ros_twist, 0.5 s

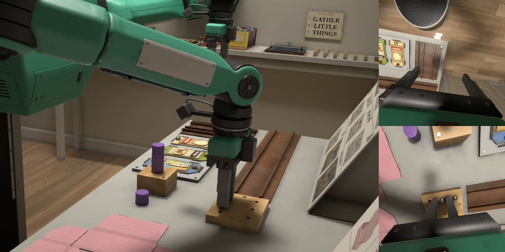R 630 -235 27, 0 0 -100, 1 100 0, 22. L 452 290 166, 0 0 -100, 1 100 0, 110. Base. Camera 814 -1004 393, -31 91 -29, 94 33 5

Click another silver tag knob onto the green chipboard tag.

right_twist: {linear: {x: 0.000, y: 0.000, z: 0.000}, angular: {x: 0.00, y: 0.00, z: 0.00}}
right_gripper: {position: 0.000}
left_twist: {linear: {x: 0.000, y: 0.000, z: 0.000}, angular: {x: 0.00, y: 0.00, z: 0.00}}
left_gripper: {position: 0.110}
cmd_vel: {linear: {x: 0.000, y: 0.000}, angular: {z: 0.000}}
